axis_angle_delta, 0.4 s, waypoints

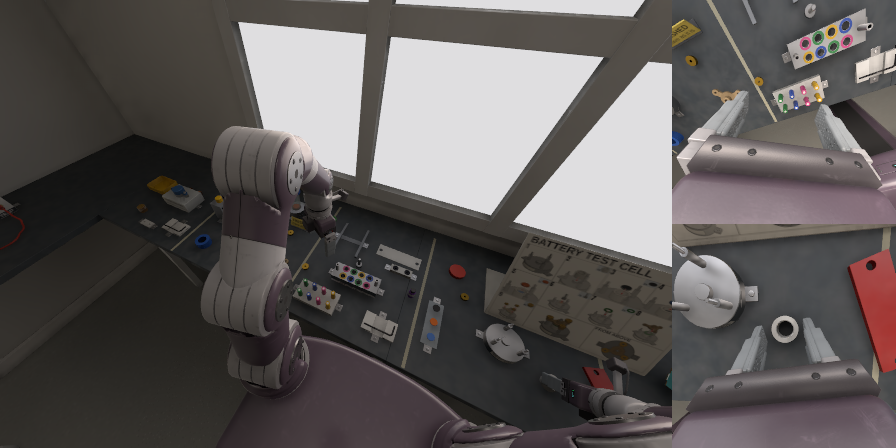R 348 -467 46, 43 6 -90, 13 -99 -1, 52. L 392 259 222, -1 0 -100, -54 -84 0, 94. Base. Camera 13 32 794, 60 28 -75, 42 -91 0

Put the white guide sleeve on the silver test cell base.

right position: 0.0 -0.1 -2.6; rotation: 0.00 0.47 0.88 0.6
left position: 0.0 0.0 0.0
base: 0.0 0.0 0.0
